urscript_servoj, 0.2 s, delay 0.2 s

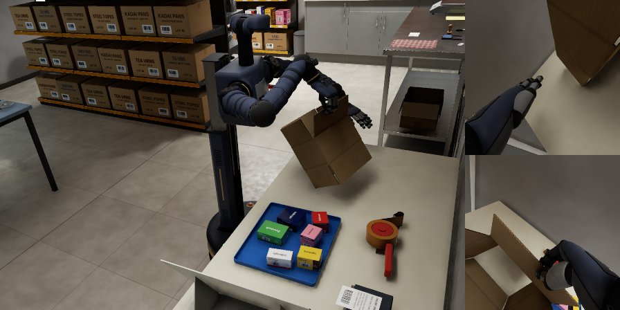R joints 103 47 -72 124 75 -101 77, 468 -158 1127, 0 0 -100, 100 -8 0, 0, tips 18 42 123, 21 56 125, 4 52 124, -12 49 120, -27 54 108. L joints 44 67 -60 118 54 -36 20, 515 210 872, 20 -15 -97, -79 56 -24, 29, tips 56 -104 74, 27 -143 97, 4 -153 102, -18 -145 97, -40 -122 85. Torso joints 663. Base. Camera 778 -1628 1786, -40 77 -49, 91 42 -9
servoj([1.7984, 0.8205, -1.2610, 2.1602, 1.3168, -1.7676, 1.3359]) # right
rq_move(255) # right
set_thumb([0.018, 0.042, 0.123]) # right
set_index([0.021, 0.056, 0.125]) # right
set_middle([0.004, 0.052, 0.124]) # right
set_ring([-0.012, 0.049, 0.120]) # right
set_little([-0.027, 0.054, 0.108]) # right
servoj([0.7665, 1.1665, -1.0504, 2.0538, 0.9418, -0.6327, 0.3462]) # left
rq_move(177) # left
set_thumb([0.056, -0.104, 0.074]) # left
set_index([0.027, -0.143, 0.097]) # left
set_middle([0.004, -0.153, 0.102]) # left
set_ring([-0.018, -0.145, 0.097]) # left
set_little([-0.040, -0.122, 0.085]) # left
set_torso([0.663])
set_base([0.000, 0.000, 0.0000])

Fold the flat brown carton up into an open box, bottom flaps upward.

servoj([1.6955, 0.7772, -1.3371, 1.9500, 1.1013, -1.5968, 1.1868]) # right
set_thumb([0.017, 0.070, 0.108]) # right
set_index([0.020, 0.035, 0.114]) # right
set_middle([0.005, 0.045, 0.120]) # right
set_ring([-0.012, 0.048, 0.119]) # right
servoj([0.7646, 1.1668, -1.0506, 2.0535, 0.9404, -0.6307, 0.3465]) # left
rq_move(178) # left
set_thumb([0.055, -0.104, 0.074]) # left
set_index([0.027, -0.143, 0.096]) # left
set_ring([-0.017, -0.145, 0.098]) # left
set_base([0.000, 0.000, -0.0003])
